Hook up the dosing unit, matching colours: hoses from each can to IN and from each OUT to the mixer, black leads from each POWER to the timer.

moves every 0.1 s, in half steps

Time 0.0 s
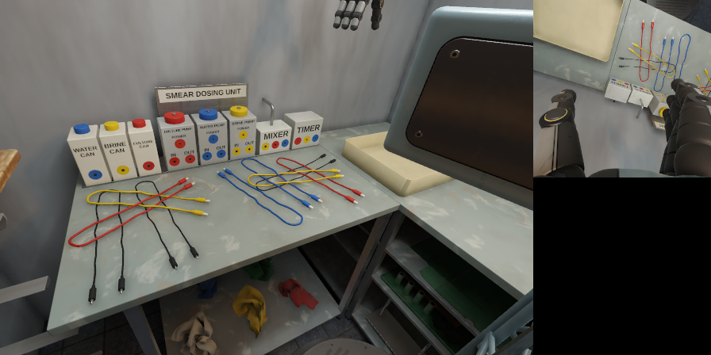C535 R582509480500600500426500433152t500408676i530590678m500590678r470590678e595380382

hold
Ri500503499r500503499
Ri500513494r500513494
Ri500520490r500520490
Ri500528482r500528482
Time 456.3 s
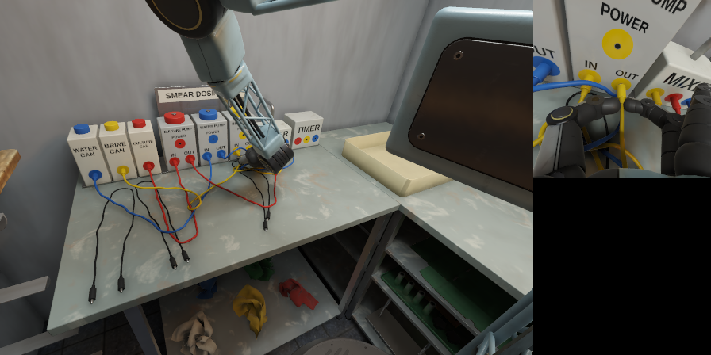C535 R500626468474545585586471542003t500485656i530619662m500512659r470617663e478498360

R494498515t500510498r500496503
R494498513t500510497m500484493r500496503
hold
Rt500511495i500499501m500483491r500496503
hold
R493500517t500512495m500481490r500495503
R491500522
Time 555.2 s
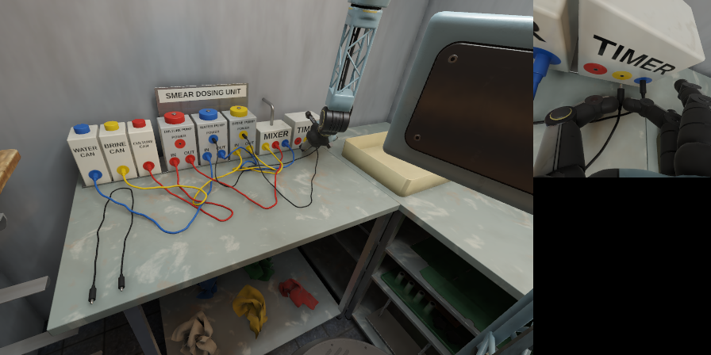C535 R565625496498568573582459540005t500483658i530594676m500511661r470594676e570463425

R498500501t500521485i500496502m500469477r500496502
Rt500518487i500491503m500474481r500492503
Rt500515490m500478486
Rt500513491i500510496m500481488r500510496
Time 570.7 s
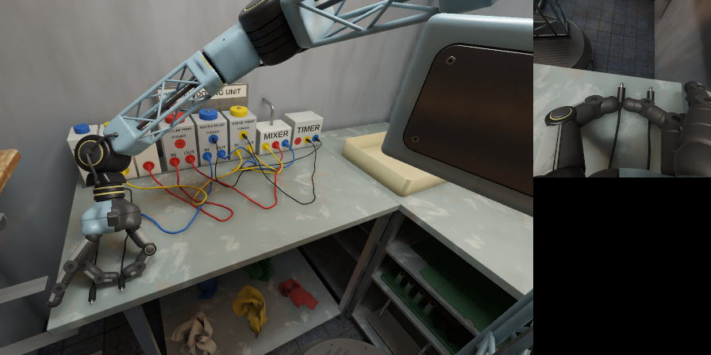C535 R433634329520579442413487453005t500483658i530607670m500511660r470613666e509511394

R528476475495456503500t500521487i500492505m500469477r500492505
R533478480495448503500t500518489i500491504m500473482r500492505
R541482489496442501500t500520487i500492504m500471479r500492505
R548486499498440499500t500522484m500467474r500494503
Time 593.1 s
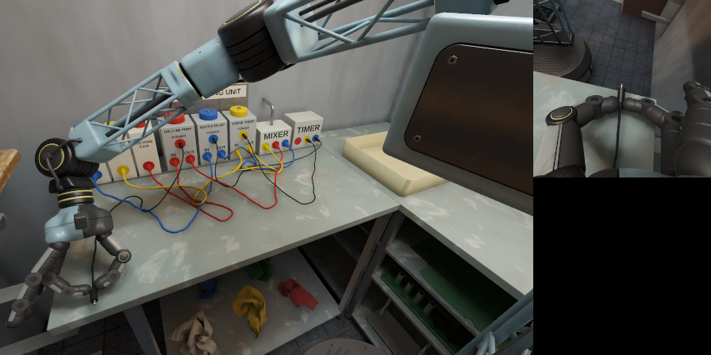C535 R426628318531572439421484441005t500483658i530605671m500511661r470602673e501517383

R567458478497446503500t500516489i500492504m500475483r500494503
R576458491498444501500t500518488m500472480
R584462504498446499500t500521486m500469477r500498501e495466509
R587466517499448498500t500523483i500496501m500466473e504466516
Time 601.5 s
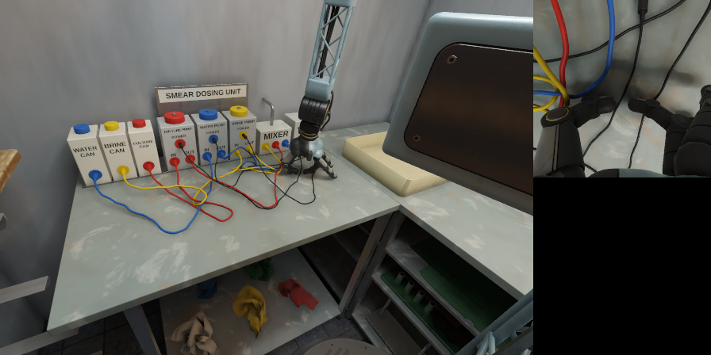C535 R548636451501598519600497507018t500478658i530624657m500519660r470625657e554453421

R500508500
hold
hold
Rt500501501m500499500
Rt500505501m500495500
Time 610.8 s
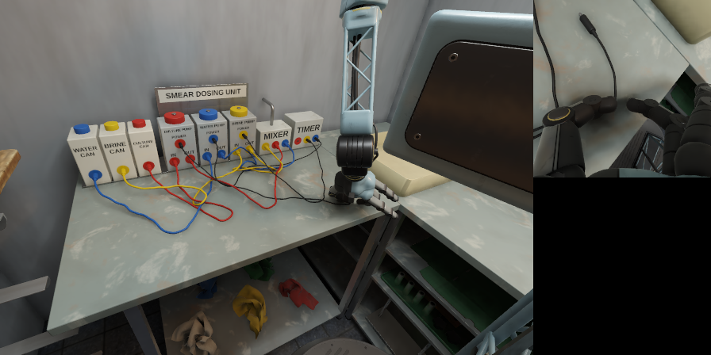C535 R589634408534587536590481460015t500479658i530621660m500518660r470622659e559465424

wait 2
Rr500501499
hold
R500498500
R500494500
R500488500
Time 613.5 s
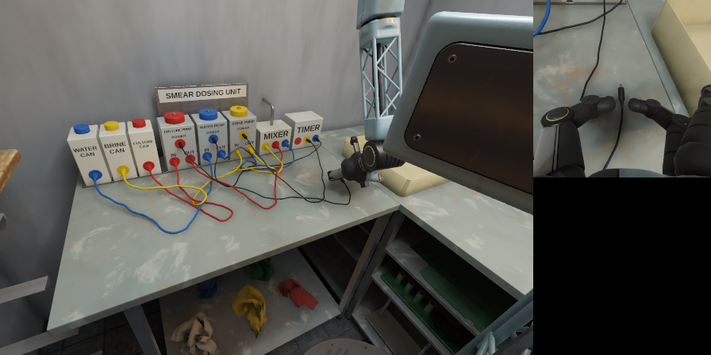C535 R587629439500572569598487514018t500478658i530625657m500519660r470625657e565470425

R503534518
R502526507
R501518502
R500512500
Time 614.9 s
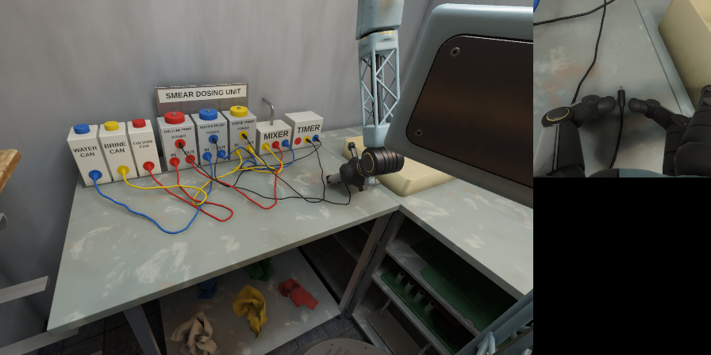C535 R588635442496572569598488518018t500478658i530625657m500519660r470625657e567476426

R501504498
R501508498
hold
hold
Rt500501501m500499500
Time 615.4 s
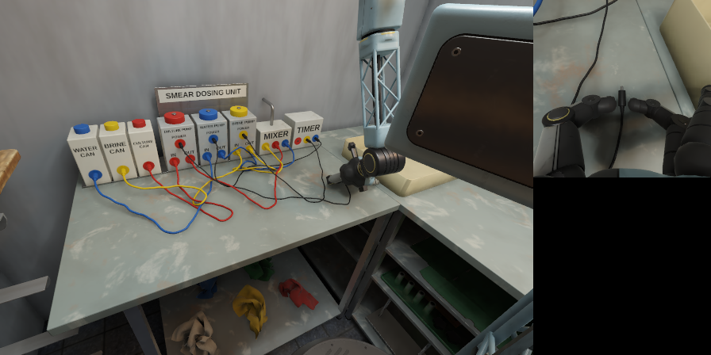C535 R587635442495572569598488519017t500479658i530625657m500519660r470625657e567476426

Rt500504500m500495500
hold
Rt500504500m500495500
Rm500495500
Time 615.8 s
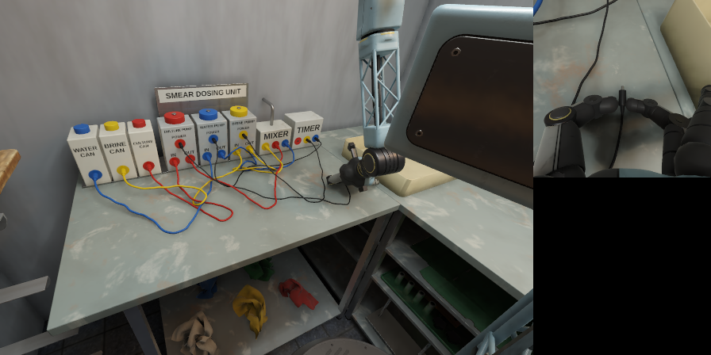C535 R587635442495572569598488519010t500482657i530625657m500515660r470625656e567476426

Rt500503501m500495500
Rt500503501m500501500
Rt500499500m500499499
Rt500500499i500496503m500496498r500496504
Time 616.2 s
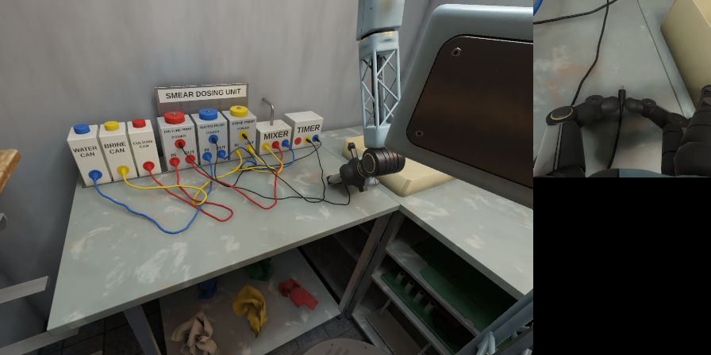C535 R587635441495572569597488519007t500484657i530625657m500514660r470625656e567476426

Ri500493506m500495498r500493506
Ri500493506
Rt500501500i500492506r500493506
Ri500492506r500492506
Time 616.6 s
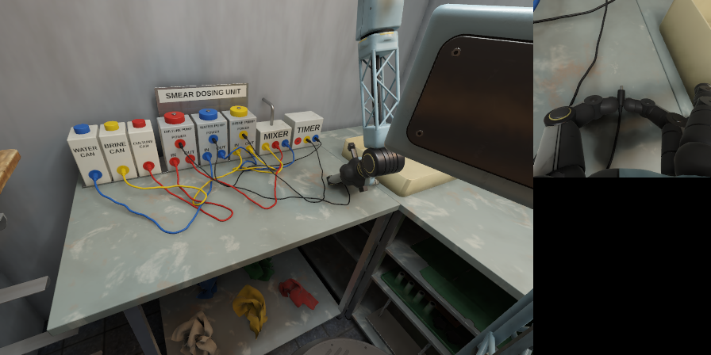C535 R588635442496572569597487519006t500482657i530617663m500512660r470623659e566476426

Ri500492506
Ri500492505r500492506
Ri500495503m500498499r500496503
Rt500501500i500501499m500499500r500499501
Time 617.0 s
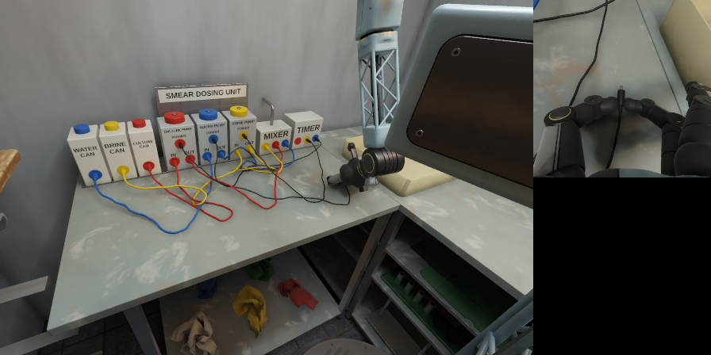C535 R588635441497573569597487519006t500482657i530608669m500512660r470621660e566476426

Rt500499500i500506496m500501500r500501500
hold
Rt500498500i500503498
Rt500497501m500501500
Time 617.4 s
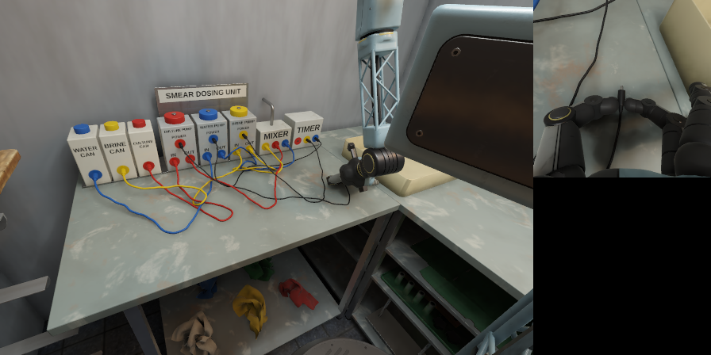C535 R588635442496572569597487519007t500483656i530613666m500513660r470623659e566476426

Rt500495501m500504500r500499500
Rt500494501r500500499
Rt500493501r500499501
Rt500494502r500498502
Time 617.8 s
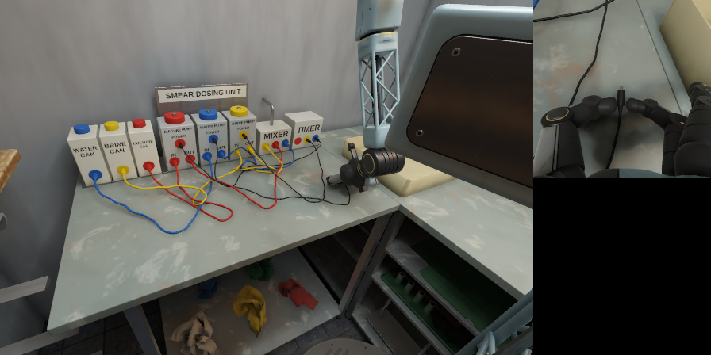C535 R588635442496572569597487519013t500480655i530613666m500516660r470623658e566476426

Rt500494502r500498502
R498500499t500495503
R498498499
R499500498
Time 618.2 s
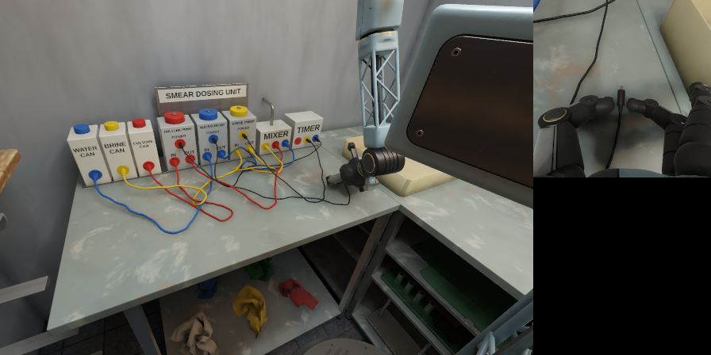C535 R588635441496573569597487519017t500476656i530613666m500517660r470623659e566476426

R501502496r500498502
R501504496
R501506498t500499502
hold
Rt500500502
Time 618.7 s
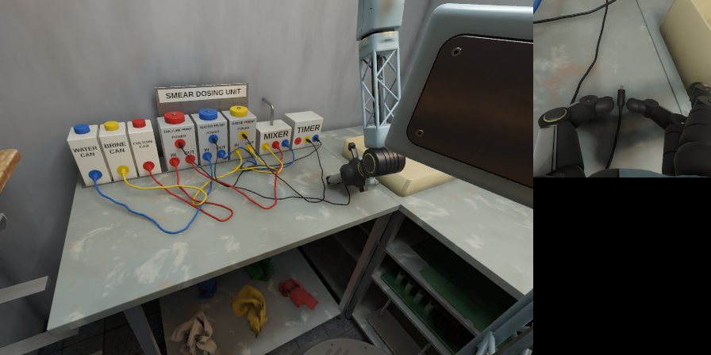C535 R588635441496572569597488519017t500476657i530613666m500517660r470623659e567476426

R501506498r500499501
Rt500500501
Rt500501501i500512491m500499500r500501499
Rt500505501m500495500r500502498
hold
Rt500505501
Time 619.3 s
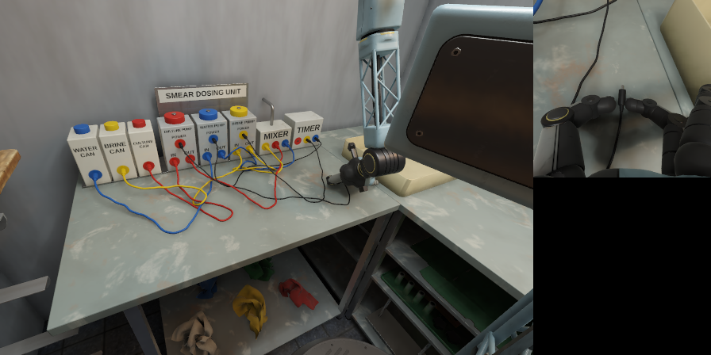C535 R587635441496572569597488519011t500479657i530624658m500514660r470623658e567476426

R502506499t500504500m500495500
Rt500504500m500501500
hold
Rt500499500m500498499r500501499
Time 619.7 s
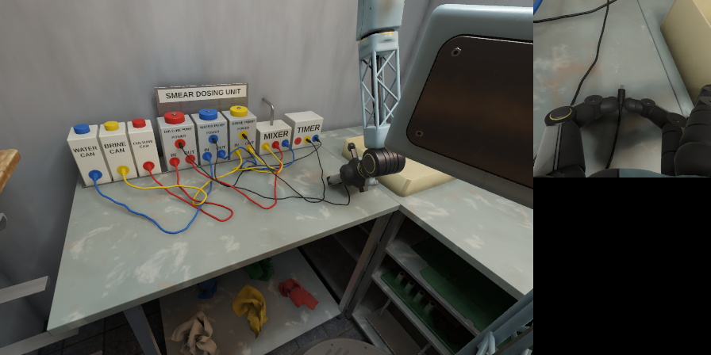C535 R587635441496572569597488519006t500482657i530625657m500512660r470623658e567476426

Rt500499500i500496503m500494498r500498502
Ri500494505r500495504
Rt500501500i500493506r500494505
Ri500492506r500493506
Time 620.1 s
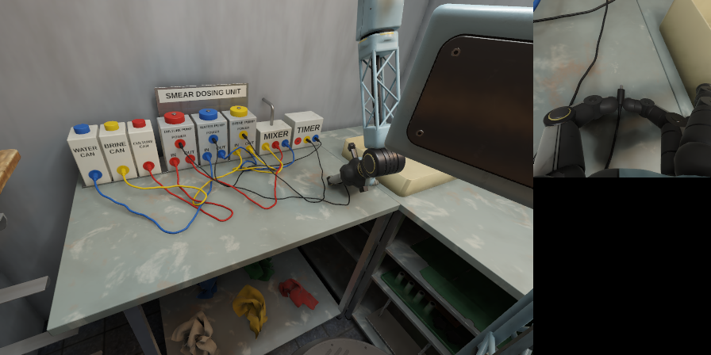C535 R588635441496572569597487519006t500482657i530619661m500511660r470622660e566476426

Ri500492506r500492506
R501504498t500504499i500495503m500493496r500493505
R498492501t500505498i500497502m500492495r500495504
R494480507t500506498m500491495r500494505
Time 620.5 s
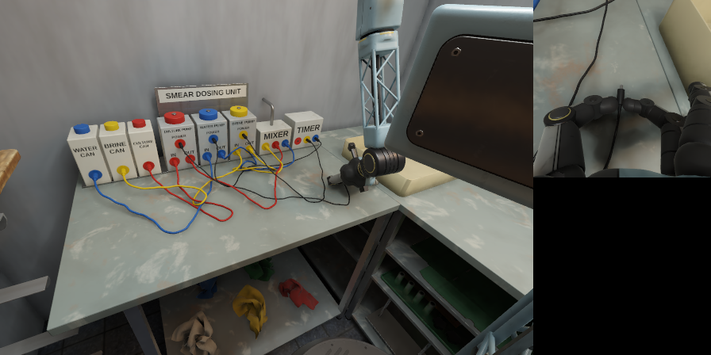C535 R588635441497573569597487519006t500482657i530612667m500511660r470619662e566475426

R486468521502496501500i500501500m500490494r500494504
R478464533501494498500t500507497i500501500m500489494r500497502
R468466545501492498500i500498501m500488494r500498501e473452492
R461468553501490498500t500508496i500500499m500487493r500494504e474458490
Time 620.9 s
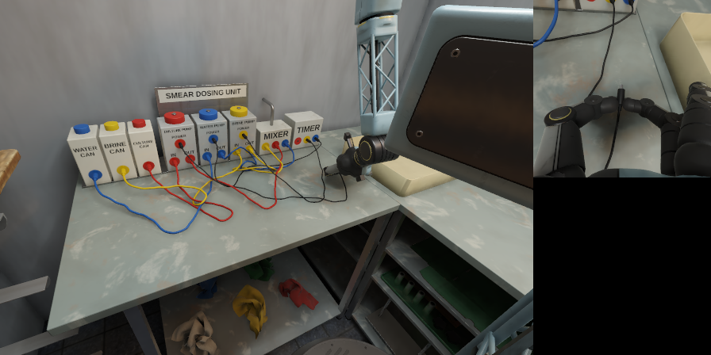C535 R583628448494572569596486523005t500482658i530612667m500511660r470614666e563467425

R458470557501488498500t500509496i500500499m500486492r500493504e474456490
R458472559501488498500i500496503m500485491r500493505
R457478560501488498500t500510495i500492505m500484491r500494504
R457482562501488498500m500483490r500494503
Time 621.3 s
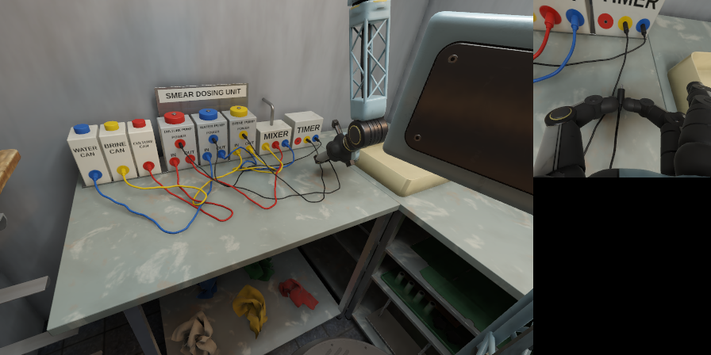C535 R574622461489572568594484531005t500482658i530609669m500511661r470606671e558459423

R456486564501488498500
R459492563501488498500t500511493i500495503m500482488r500497502e485490494
R458496565501488498500i500495503r500497502e485498496
R458498565501490498500t500512493i500494503m500481487r500496502
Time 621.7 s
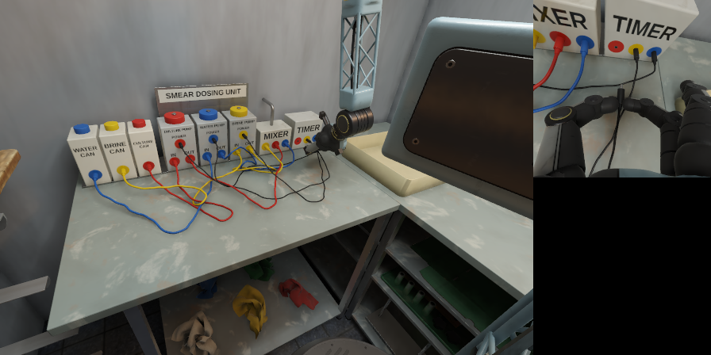C535 R564620475484572567590483540005t500482658i530601673m500511661r470601673e556456421

R461504563500494500500m500480487
R464512558500496500500t500513492m500479486
R471514548i500501499r500501499
R480512534498498499500t500514492i500504498m500478485r500503498
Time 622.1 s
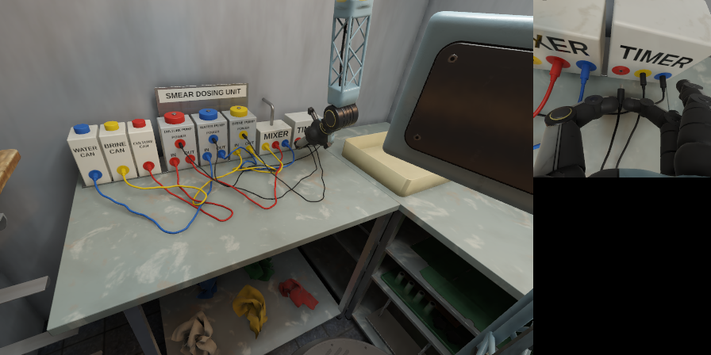C535 R556622488482572567589483543005t500482658i530597675m500511661r470598675e555459422

R490506520t500514491i500505497r500505498
R497500510t500515491i500505497m500477484r500505497
R499500502i500503499m500476483r500503499
Rt500513492i500497502m500479485r500497501
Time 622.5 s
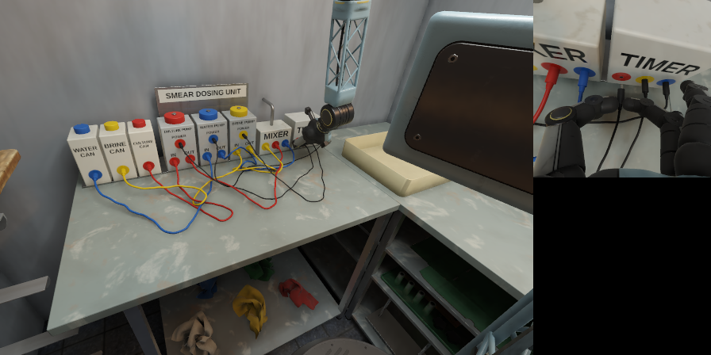C535 R555623490482573566588483543005t500482658i530603672m500511661r470603672e555459422

Rt500512493i500494503m500480487r500494503
hold
Ri500509495r500509495
Ri500522486r500521487
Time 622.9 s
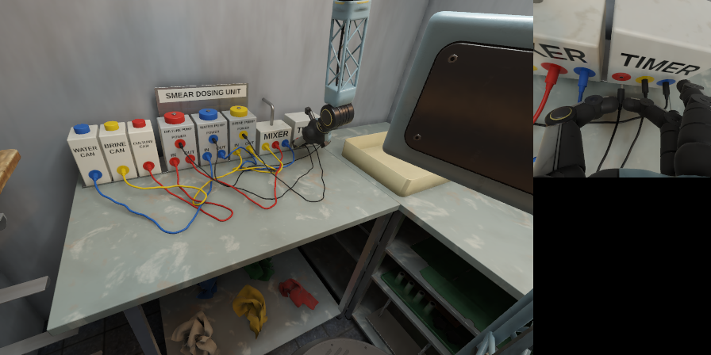C535 R555623490482573566588483543005t500482658i530599674m500511661r470599674e555460422

Ri500522485r500522485
Ri500519486r500518487
Rr500511491
hold
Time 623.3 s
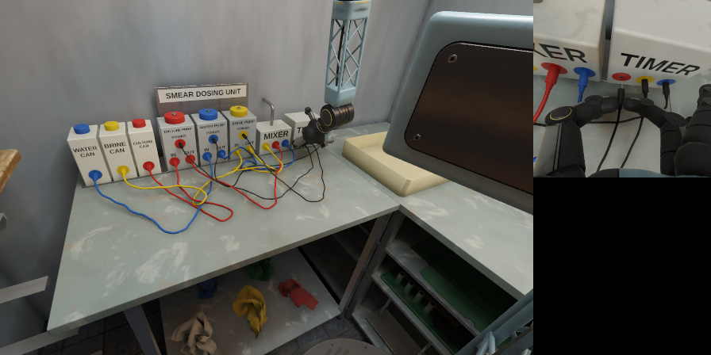C535 R555623490482573566588483543005t500482658i530625657m500511661r470625657e555460422

hold
hold
hold
hold
R495506509498500506500
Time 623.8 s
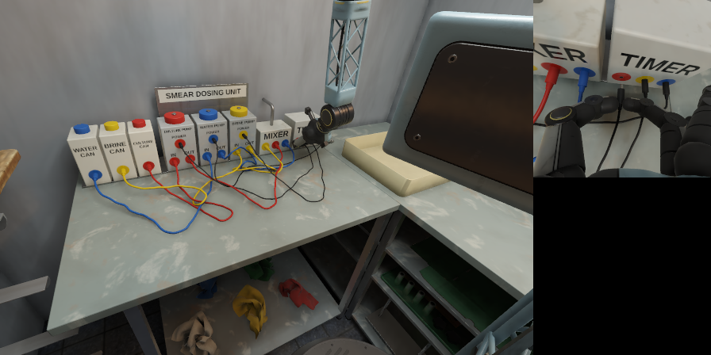C535 R555623490482573566588483543005t500482658i530626655m500511661r470622659e555460422

R493512517497500512500e533512510
R495510517e523510507
R496504513e510504503
R493498508e500500500
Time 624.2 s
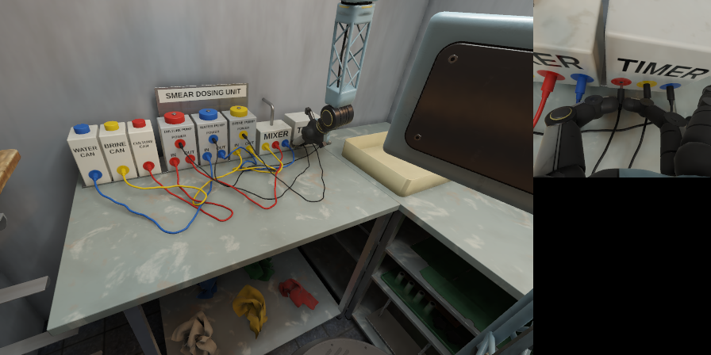C535 R553625494478573565589488544005t500482658i530626655m500511661r470622659e560462423

R496500507
R498500506
hold
hold
